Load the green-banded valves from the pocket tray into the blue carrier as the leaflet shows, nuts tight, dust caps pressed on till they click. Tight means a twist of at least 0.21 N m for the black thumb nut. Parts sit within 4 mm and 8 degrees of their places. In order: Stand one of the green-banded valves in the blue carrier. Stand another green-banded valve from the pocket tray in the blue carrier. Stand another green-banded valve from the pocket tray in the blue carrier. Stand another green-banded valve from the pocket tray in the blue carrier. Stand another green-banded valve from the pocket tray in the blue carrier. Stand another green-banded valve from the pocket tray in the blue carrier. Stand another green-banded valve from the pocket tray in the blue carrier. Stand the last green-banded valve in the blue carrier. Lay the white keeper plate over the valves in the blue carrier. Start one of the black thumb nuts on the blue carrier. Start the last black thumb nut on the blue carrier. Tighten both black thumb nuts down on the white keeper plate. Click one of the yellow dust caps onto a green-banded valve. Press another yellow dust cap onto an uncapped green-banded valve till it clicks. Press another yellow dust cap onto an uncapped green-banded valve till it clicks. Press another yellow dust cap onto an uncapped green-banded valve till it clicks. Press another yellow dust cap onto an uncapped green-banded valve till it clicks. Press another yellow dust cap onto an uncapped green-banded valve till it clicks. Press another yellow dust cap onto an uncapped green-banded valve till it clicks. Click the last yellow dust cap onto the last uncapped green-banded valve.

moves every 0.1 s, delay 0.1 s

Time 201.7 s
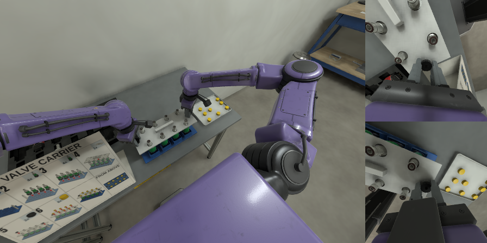C556 R508637355500600501558499581026e586562332 L446637314500600500469500405026e405540255 E467556

R500500500500580501500 L501500498499580500500e477530497
R500500500500581501500 L500501498499581500500
R500500500500581501500e498494500 L500501498499581500500e481531497
R500500500500581501500 L500501498499581500500
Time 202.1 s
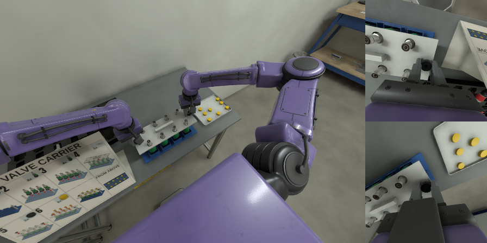C556 R507637355501600500600499506026e585560332 L446637314500600501407500464026e398549254 E467556

R501500500500580501500 L500501497499580500500e485530497
R501500500500580501500 L499501497499580500500
R501500500500580501500e499492499 L499501497499581500500e488529497
R501500500500568500500 L498501497499568500500
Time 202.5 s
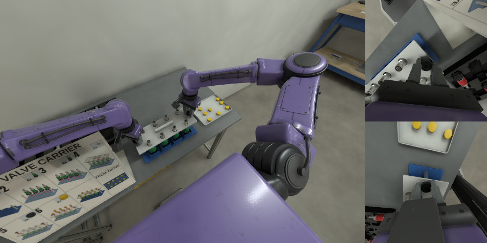C556 R507637355500600500568500427026e584557332 L446637314500600501413500549026e394557253 E467556

R501500500501544500500 L498501497499544500500
hold
hold
hold
